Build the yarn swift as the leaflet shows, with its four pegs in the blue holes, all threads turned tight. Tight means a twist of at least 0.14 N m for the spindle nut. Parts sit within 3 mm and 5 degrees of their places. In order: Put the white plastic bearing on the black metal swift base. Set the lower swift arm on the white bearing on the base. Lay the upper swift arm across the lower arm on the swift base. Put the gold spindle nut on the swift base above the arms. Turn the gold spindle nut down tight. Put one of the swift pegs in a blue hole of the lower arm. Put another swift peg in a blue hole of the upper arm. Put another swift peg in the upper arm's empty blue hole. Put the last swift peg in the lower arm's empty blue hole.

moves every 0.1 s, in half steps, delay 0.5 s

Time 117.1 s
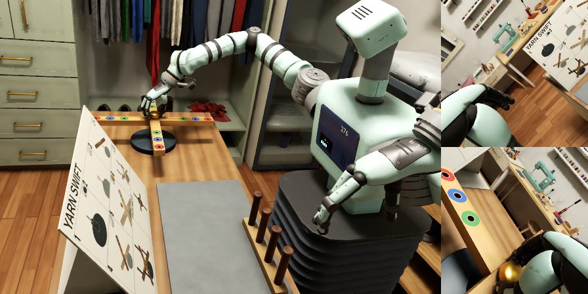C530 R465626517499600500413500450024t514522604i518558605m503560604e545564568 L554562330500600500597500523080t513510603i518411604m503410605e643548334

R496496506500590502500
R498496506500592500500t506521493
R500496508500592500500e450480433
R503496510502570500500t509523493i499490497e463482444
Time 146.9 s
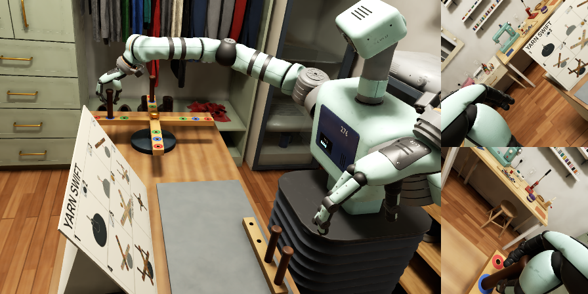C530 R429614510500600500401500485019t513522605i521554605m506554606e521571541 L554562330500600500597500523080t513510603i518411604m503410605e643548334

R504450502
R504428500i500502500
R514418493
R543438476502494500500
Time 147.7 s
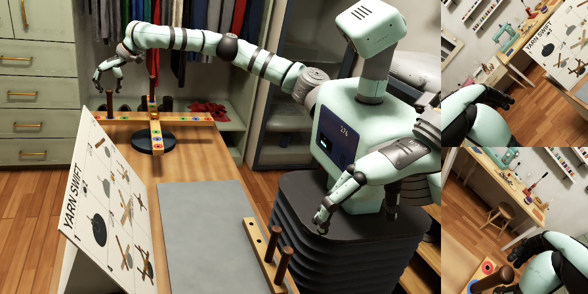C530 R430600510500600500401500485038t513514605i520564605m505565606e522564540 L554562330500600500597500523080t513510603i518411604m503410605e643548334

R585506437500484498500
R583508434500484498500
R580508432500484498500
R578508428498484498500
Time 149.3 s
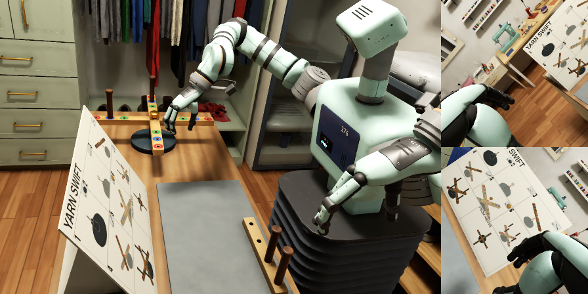C530 R496604450499600501418500443038t513514605i520564605m505565606e524553537 L554562330500600500597500523080t513510603i518411604m503410605e643548334

R570510428498486500500
R570510428498486500500
R570510428498484500500
R570512426498484500500
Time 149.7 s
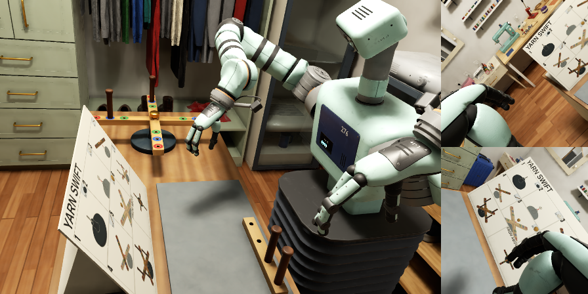C530 R511607433500600501425501434038t513514605i520564605m505565606e520552522 L554562330500600500597500523080t513510603i518411604m503410605e643548334

R570512426498484500500
R570510428500484500500
R568510432500486498500
R561510439498488498500
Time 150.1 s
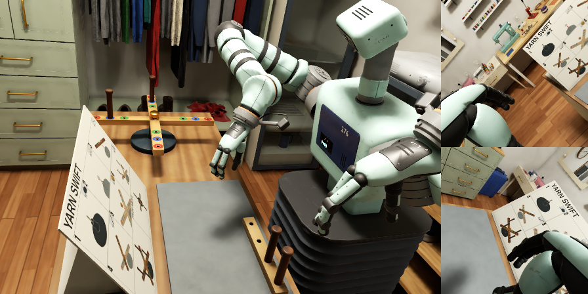C530 R527610416499600501433500426038t513514605i520564605m505565606e519551503 L554562329500600500597500523080t513510603i518411604m503410605e643548334

R549506449498490500500
R534502466498492500500
R523502479498494500500
R515500487498496500500
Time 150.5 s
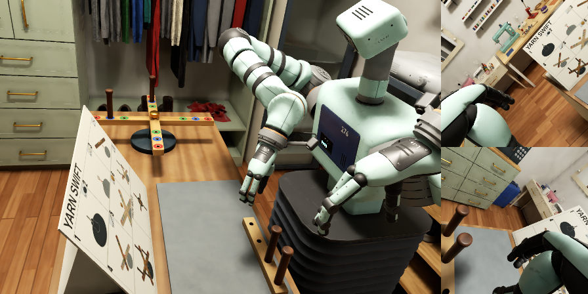C530 R542613399500600501442501419038t513514605i520564605m505565606e523552483 L554562329500600500597500523080t513510603i518411604m503410605e643548334

R512498493
R506498498
hold
hold
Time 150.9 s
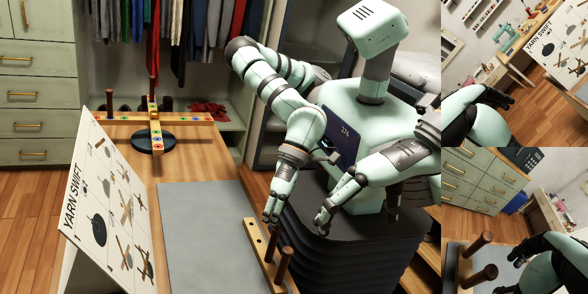C530 R550615390500600501447501415038t513514605i520564605m505565606e527554474 L554562329500600500597500523080t513510603i518411604m503410605e643548334

hold
hold
hold
R502496506
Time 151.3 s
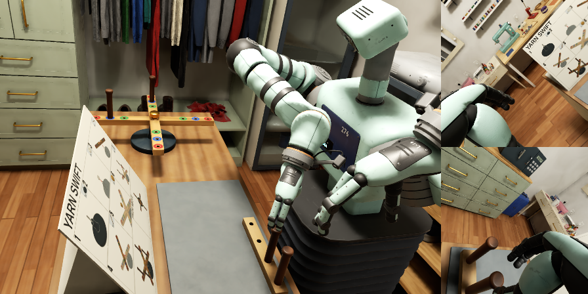C530 R551615388500600500448500415038t513514605i520564605m505565606e528555472 L554562329500600500597500523080t513510603i518411604m503410605e643548334

hold
R500498504
R500498502
hold
R502502502
R502522502
R502542502t500505500i500496500m500495500
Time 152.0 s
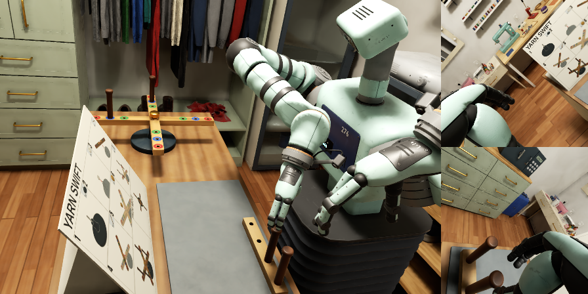C530 R551615389500600500448500415038t513514605i520564605m505565606e527554473 L554562330500600500597500523080t513510603i518411604m503410605e643548334

R500554502t500506500i500495500m500494500
R500558502i500495500
R500548502t500504499m500498499
R502534504t500501500m500499500
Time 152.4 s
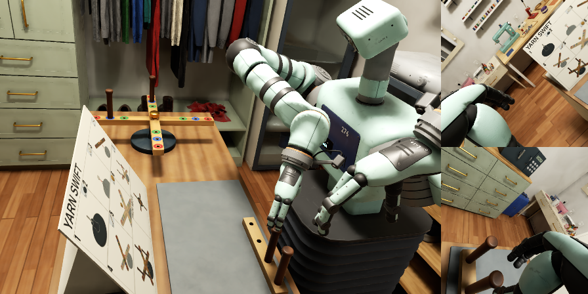C530 R551616389500600500448500415038t513514605i520564605m505565606e527556472 L554562330500600500597500523080t513510603i518411604m503410605e643548334

R502516504500498500500t500505500i500494500m500495500
Rt500510500i500489500m500490500
Rt500503499i500497499m500498499
Rt499500500i500498500m500499500
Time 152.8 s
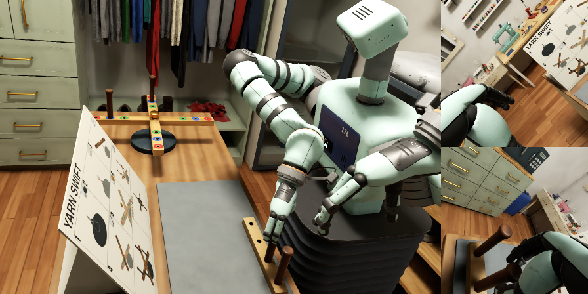C530 R551629388500600500448500415028t513519605i520560605m505559606e526564470 L554562329500600500597500523080t513510603i518411604m503410605e643548334

Rt500501500i500498500m500499500
Rt500506499i500495499m500496499
Rt501509498i499494499m500494499
hold
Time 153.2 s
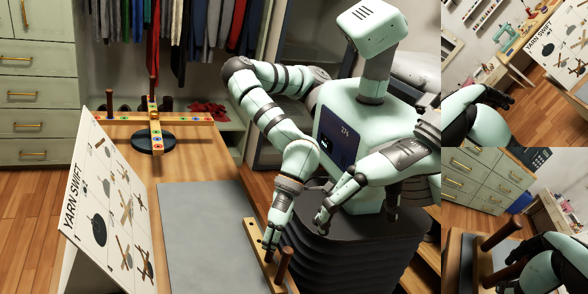C530 R551632389500600500449500414015t513525605i520553606m505553606e526566470 L554562330500600500597500523080t513510603i518411604m503410605e643548334

Ri499496499m500496499
Rt501507498
R502490502
R502472502
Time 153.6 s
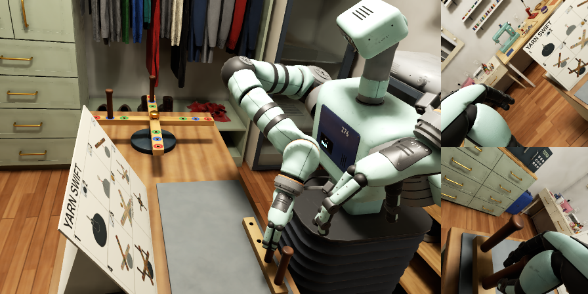C530 R551632388500600500449500414013t513526604i520551605m505552605e526566470 L554562329500600500597500523080t513510603i518411604m503410605e643548334

R500454506498502500500
R497444514500504500500
R493444526500508500500
R483458553500518500500
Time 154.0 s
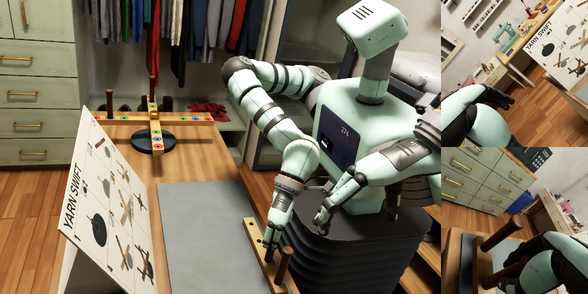C530 R551632388500600500449500414011t513527604i520550605m505551605e526565470 L554562330500600500597500523080t513510603i518411604m503410605e643548334

R472468578500528500500
R467472592500532500500
R465472598502534500500
R465470600502534500500
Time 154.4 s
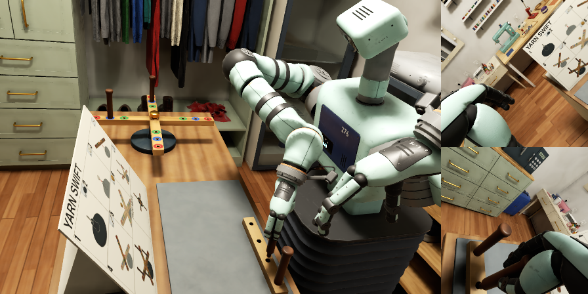C530 R550622390500600500447500415011t513527604i520550605m505551605e526557474 L554562329500600500597500523080t513510603i518411604m503410605e643548334

R465470598502534500500
R465470598502534500500
R465470598502534500500
R463472600502534500500
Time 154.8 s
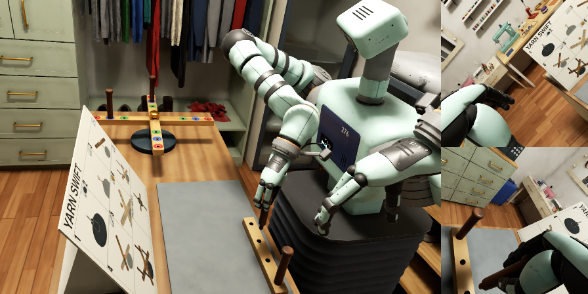C530 R544615407500600499430499428011t513527604i520550605m505551605e524547488 L554562330500600500597500523080t513510603i518411604m503410605e643548334

R463472600502534500500
R465470600502536500500
R465472598502536500500
R463478598502534500500
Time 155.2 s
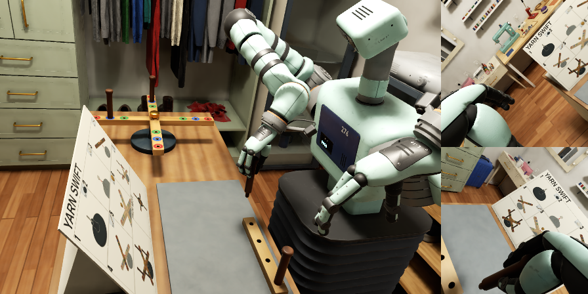C530 R536609429500600499414500448011t513527604i520550605m505551605e526538507 L554562329500600500597500523080t513510603i518411604m503410605e643548334

R463484600502534500500
R463490602502536500500
R463496602502536500500
R461500602502534500500e542520574
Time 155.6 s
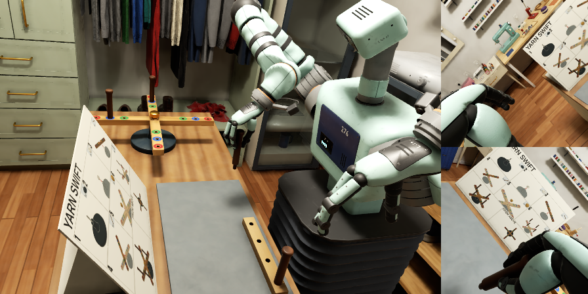C530 R528603450500600499404500472011t513527604i520550605m505551605e532533528 L554562330500600500597500523080t513510603i518411604m503410605e643548334

R461504602504534500500t499507498e548514568
R463506602502534502500e545524562
R463506602502534502500
R463506602502536500500
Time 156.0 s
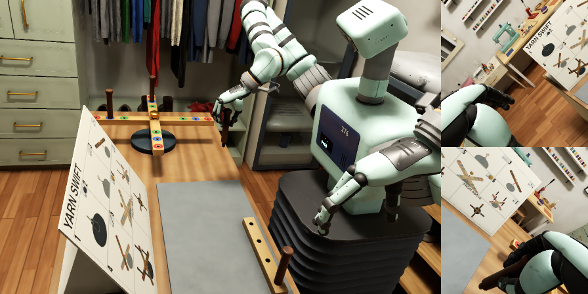C530 R520601472500600499400500498011t513527604i520550605m505551605e540536547 L554562330500600500597500523080t513510603i518411604m503410605e643548334

R463508602502536500500
R465506598502532502500
R469506590502530502500
R474504572502524500500
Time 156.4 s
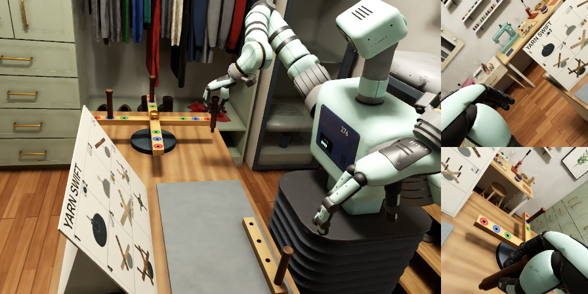C530 R512602494500600499403500524011t512527604i520550605m505551605e551543563 L554562330500600500597500523080t513510603i518411604m503410605e643548334

R481502553502518500500
R488500535502512500500t501506498m500496498
R495498518502506500500t501505499i500497499m500497498
R498498508
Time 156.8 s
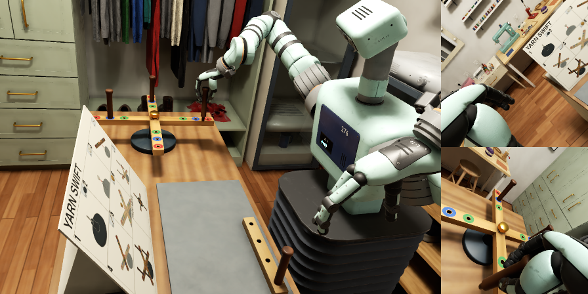C530 R504604516500600499412500547011t512527604i520550605m505551605e559552572 L554562330500600500597500523080t513510603i518411604m503410605e643548334

R502498504500502502500t501505499i500498499
R502498502
hold
hold
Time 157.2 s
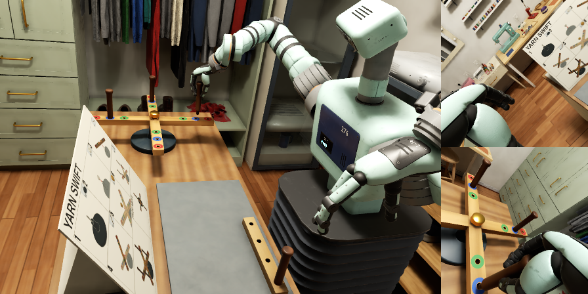C530 R500604526501600500418501557011t512526604i520550605m505551605e561554574 L554562330500600500597500523080t513510603i518411604m503410605e643548334

hold
R504498498
hold
hold
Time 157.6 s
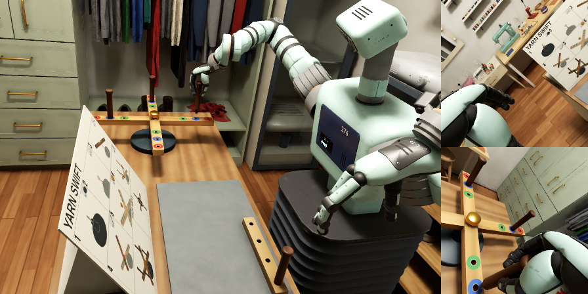C530 R500605526500600500419500558012t512526604i520550605m505551605e562555575 L554562330500600500597500523080t513510603i518411604m503410605e643548334

R502510500
R502520500
R502520500
R502514500
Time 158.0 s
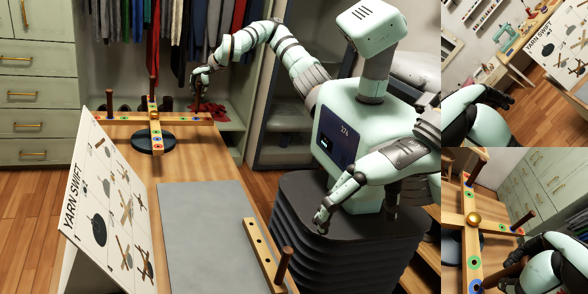C530 R500605526500600500419500558012t513526604i520550605m505551605e561554574 L554562330500600500597500523080t513510603i518411604m503410605e643548334

R502510500
R502510500
R502506502
hold
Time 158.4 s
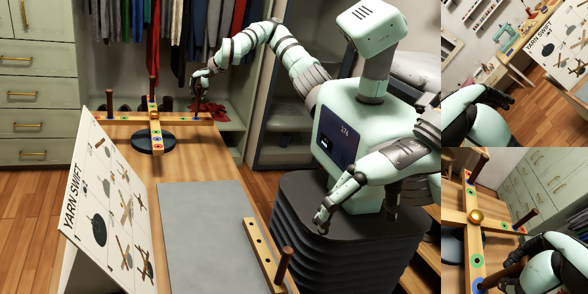C530 R500609526500600500419500558012t513526604i520550605m505551605e561555574 L554562330500600500597500523080t513510603i518411604m503410605e643548334

hold
R502508500
R502518500t501505499m500499500
Rt500502500i500499500
